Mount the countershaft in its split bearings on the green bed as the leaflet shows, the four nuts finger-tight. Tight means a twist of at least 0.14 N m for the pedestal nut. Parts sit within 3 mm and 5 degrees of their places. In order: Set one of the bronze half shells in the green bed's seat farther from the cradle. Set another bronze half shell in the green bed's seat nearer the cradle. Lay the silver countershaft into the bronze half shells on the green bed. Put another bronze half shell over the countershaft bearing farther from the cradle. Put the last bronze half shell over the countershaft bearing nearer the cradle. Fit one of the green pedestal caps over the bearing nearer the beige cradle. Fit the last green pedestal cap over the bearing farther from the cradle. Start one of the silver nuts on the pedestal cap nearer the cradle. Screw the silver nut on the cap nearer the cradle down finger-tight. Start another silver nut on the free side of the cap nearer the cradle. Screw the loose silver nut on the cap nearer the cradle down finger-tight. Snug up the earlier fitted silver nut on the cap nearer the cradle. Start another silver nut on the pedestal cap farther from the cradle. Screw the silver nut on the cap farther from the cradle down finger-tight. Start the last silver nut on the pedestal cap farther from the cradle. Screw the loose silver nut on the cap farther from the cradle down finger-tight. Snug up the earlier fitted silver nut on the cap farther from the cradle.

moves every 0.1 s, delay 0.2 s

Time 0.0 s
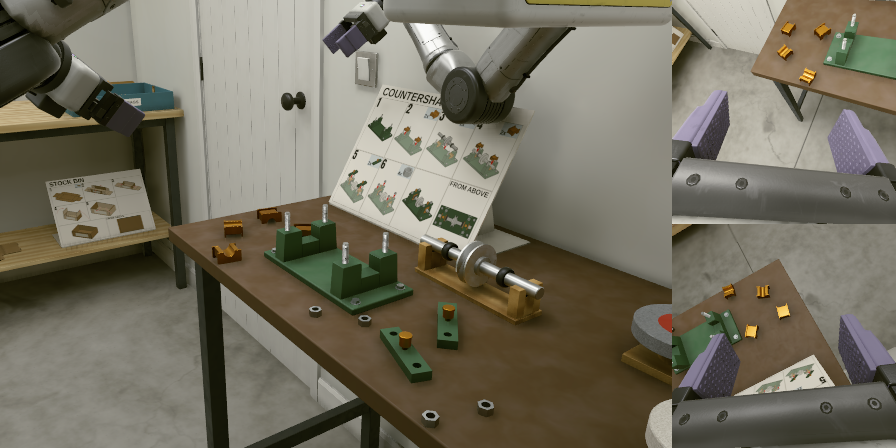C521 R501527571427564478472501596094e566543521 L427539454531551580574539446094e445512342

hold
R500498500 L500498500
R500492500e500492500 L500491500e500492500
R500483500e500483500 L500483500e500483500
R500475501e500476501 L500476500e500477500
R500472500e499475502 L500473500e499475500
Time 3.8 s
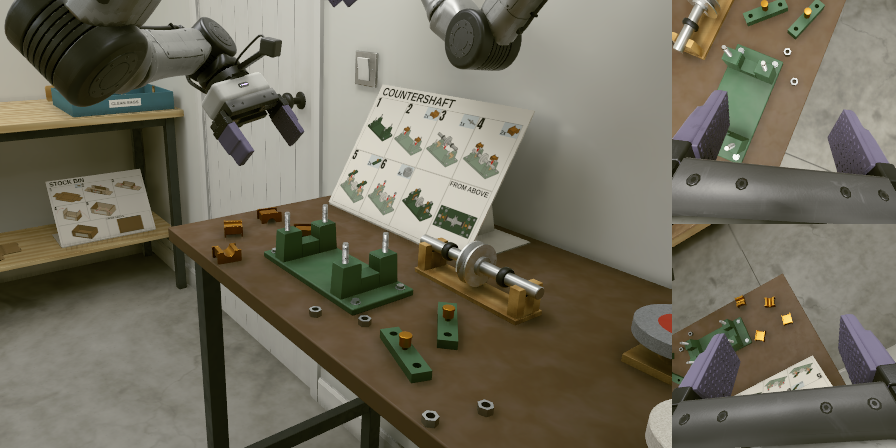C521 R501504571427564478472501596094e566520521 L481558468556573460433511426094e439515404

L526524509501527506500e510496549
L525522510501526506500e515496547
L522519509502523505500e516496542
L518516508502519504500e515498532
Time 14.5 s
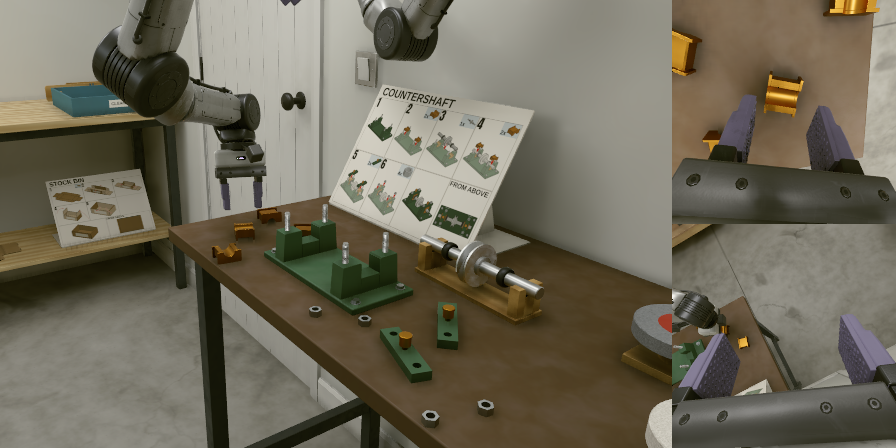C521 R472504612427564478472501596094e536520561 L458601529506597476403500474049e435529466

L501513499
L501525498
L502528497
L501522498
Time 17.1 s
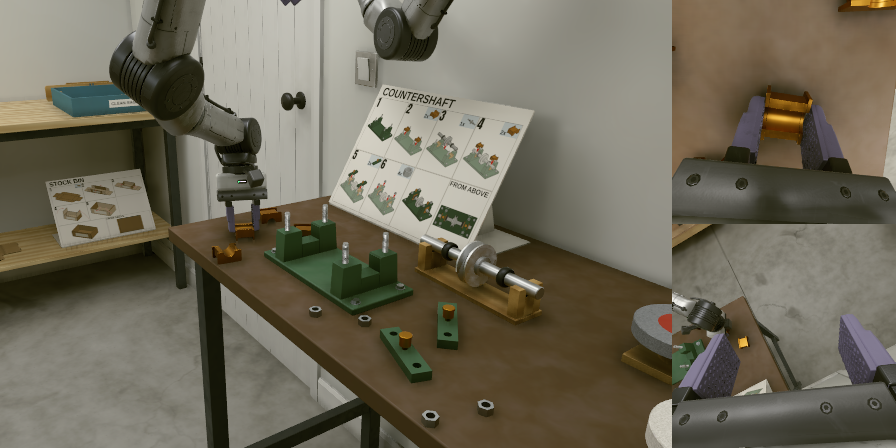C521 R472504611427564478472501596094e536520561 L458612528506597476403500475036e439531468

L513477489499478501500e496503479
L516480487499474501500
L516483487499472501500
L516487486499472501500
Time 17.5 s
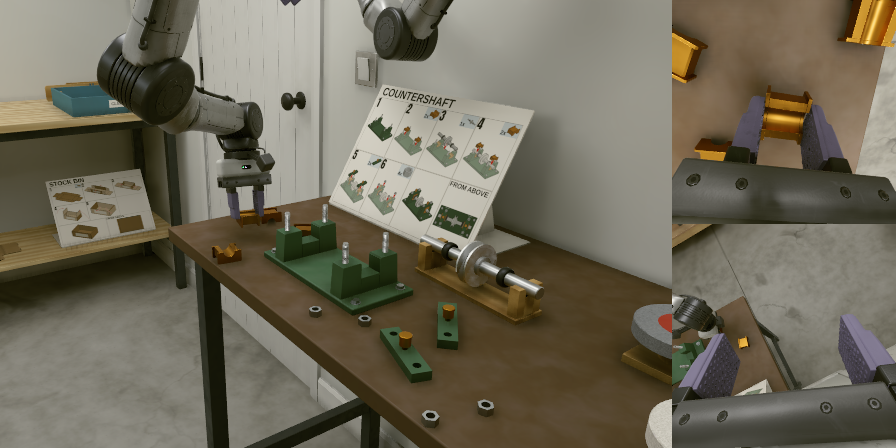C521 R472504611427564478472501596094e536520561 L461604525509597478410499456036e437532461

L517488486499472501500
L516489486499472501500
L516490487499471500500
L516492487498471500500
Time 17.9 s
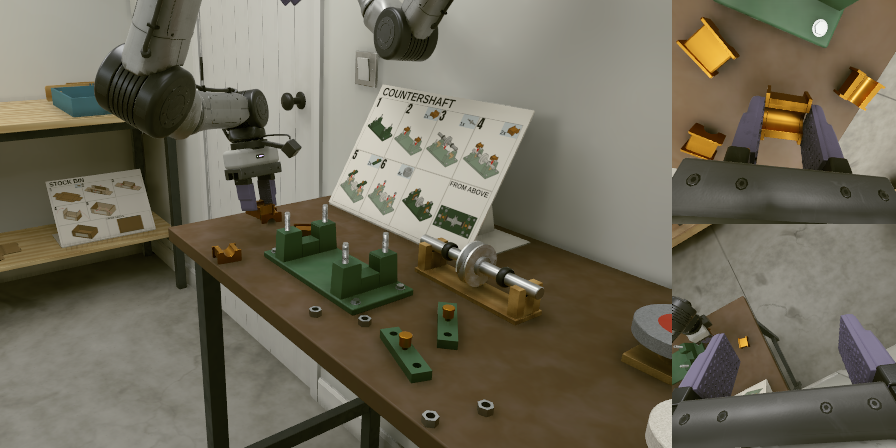C521 R472504611427564478472501596094e536520561 L468597520516597482434497425036e440535451

L517492487498472500500
L517493486498472501500
L516494486498472500500e519504476
L516495487499472500500e520503476
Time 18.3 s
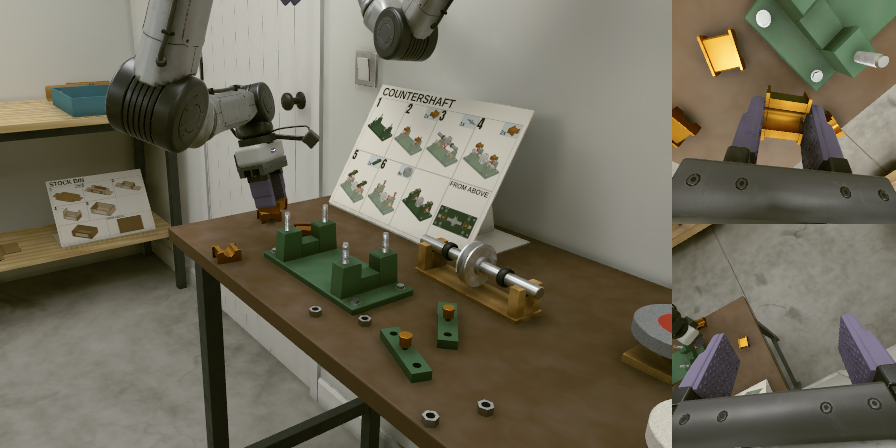C521 R472504612427564478472501596094e536520561 L475594514522597488470495405036e448538441

L515495487499472500500e523502475
L516497486498472500500e526502475
L516498487498472500500
L515500488499473499500
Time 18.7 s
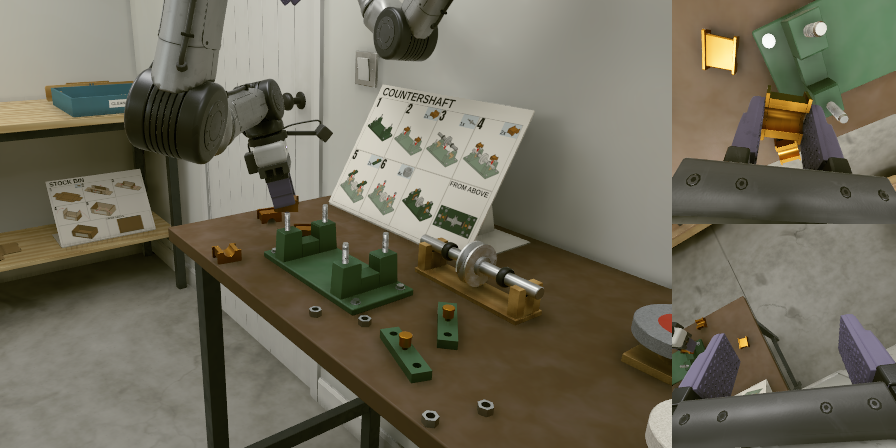C521 R472504612427564478472501596094e536520561 L481591509525597496510493401036e457539431

L514503488499475499500
L511508490499480500500
L508510494500485500500
L504507497500492500500
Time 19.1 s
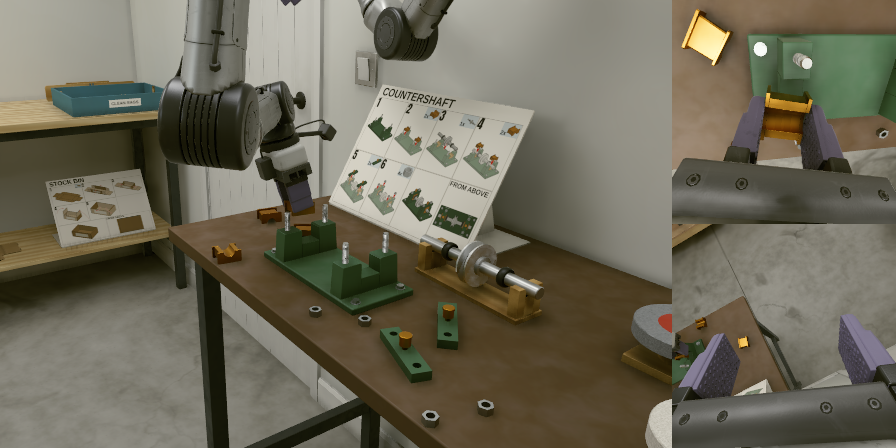C521 R472504611427564478472501596094e536520561 L487592503527596503547490412036e469539421

hold
hold
hold
L500500500
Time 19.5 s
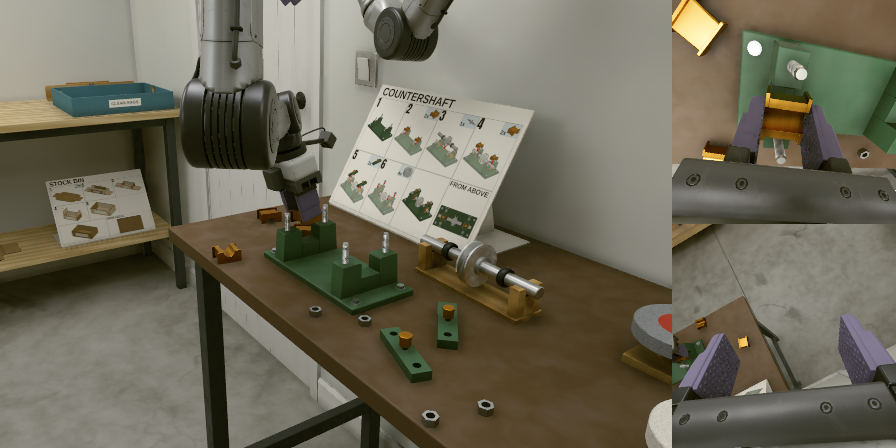C521 R472504611427564478472501596094e536520561 L490595502526596507559490420036e474538418

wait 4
L500501500
L500503499500500499500
L500505499
L500504499
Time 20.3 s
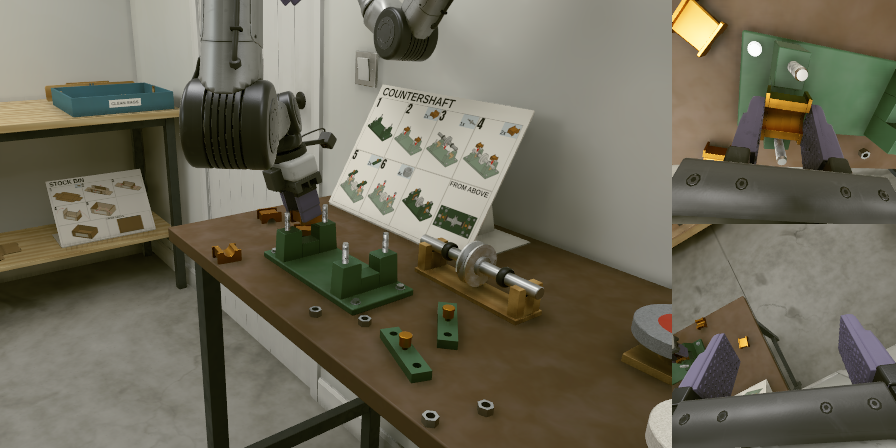C521 R472504611427564478472501596094e536520561 L490595502526596507559490420036e474538418

L501503499
L502501498501500501500
L501501498502500502500
L501502498504500502500
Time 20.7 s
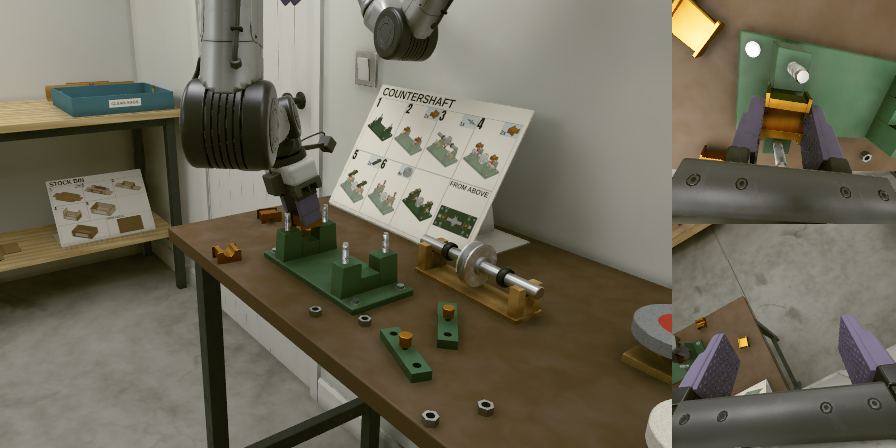C521 R472504611427564478472501596094e536520561 L490597501526596507558490420036e474538418

L500507499505500503500
L500512500506500504500e499498495
L500514501504500503500e498499499
L499512500
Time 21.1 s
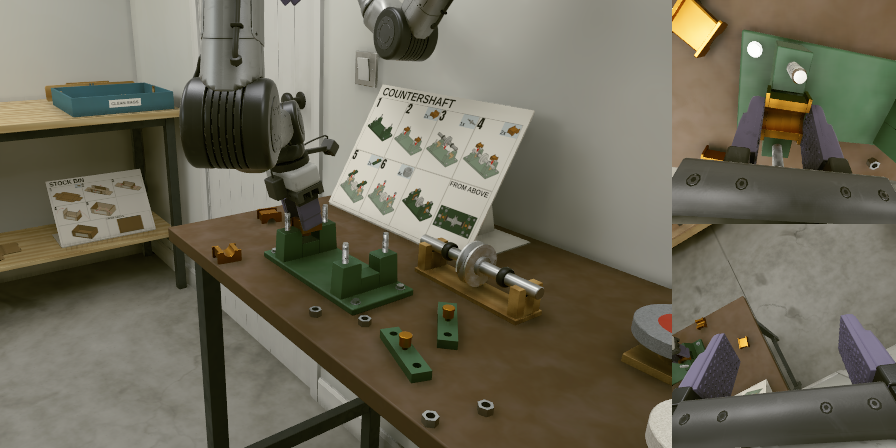C521 R472504611427564478472501596094e536520561 L490599501522597513559497419036e475538415

L499509500
L500505500
L500502500
hold
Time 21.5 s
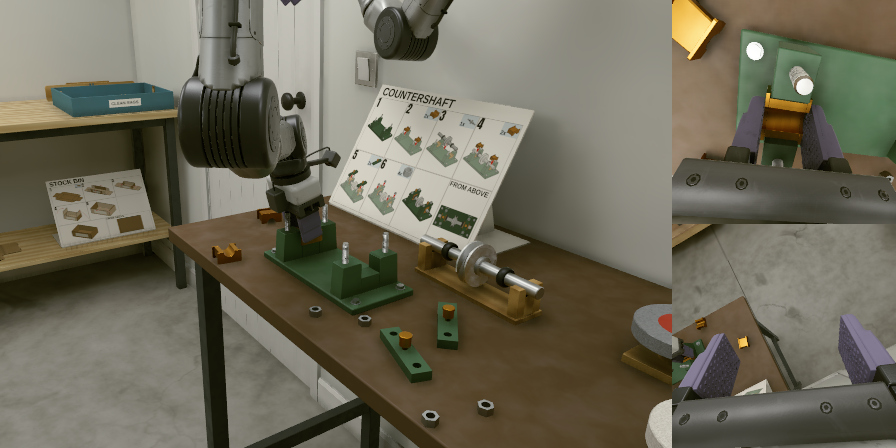C521 R472504611427564478472501596094e536520561 L490604501520597515559500419036e474537415

hold
L500500501500500500511
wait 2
L500500500
hold
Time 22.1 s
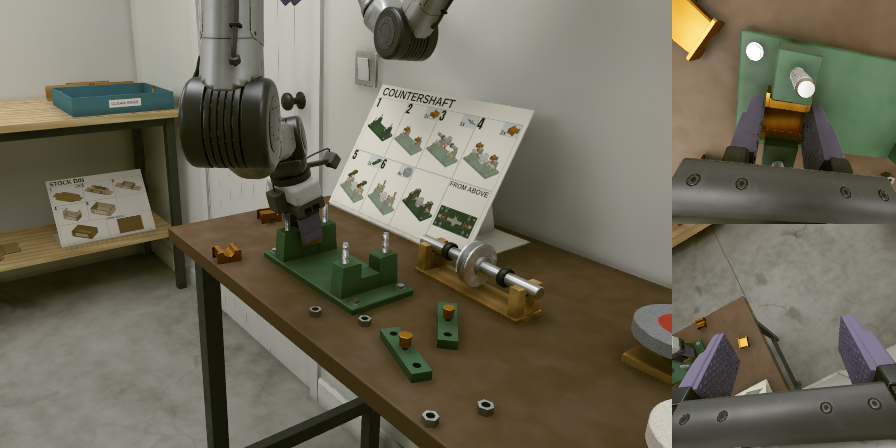C521 R472504611427564478472501596094e536520561 L490604501520597515559500419042e474538416

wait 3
L499491500500500500503
L498480500
L492469499500501500500
L485465499500502500500
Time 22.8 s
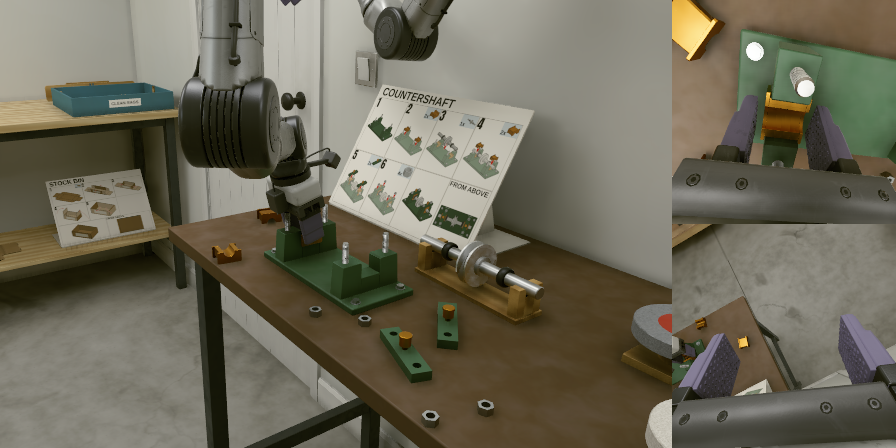C521 R472504611427564478472501596094e536520561 L490603501520597515559500419047e474538415

L471470498500504500500e475498496
L460481498499505500500e466497498
L452497497499505501500e463496500
L452510498500506501500
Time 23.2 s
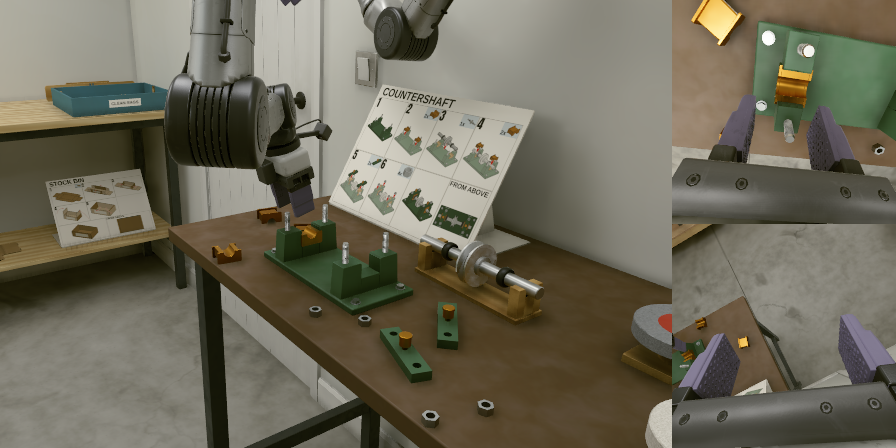C521 R472504611427564478472501596094e536520561 L484590501521597515557501418050e470537413

L454521497500506500500
L457525498500505500500
L465526498500504500500
L473523499500503501500
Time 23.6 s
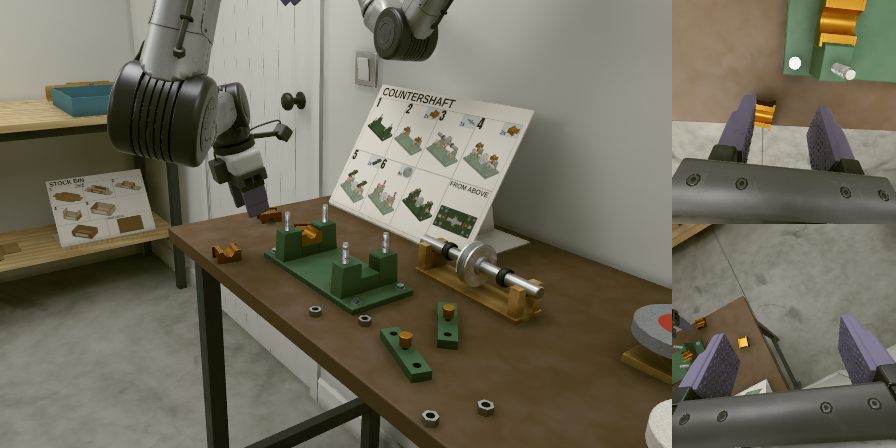C521 R472504611427564478472501596094e536520561 L464592499521597513550500413050e455535413

L485514499
hold
hold
hold
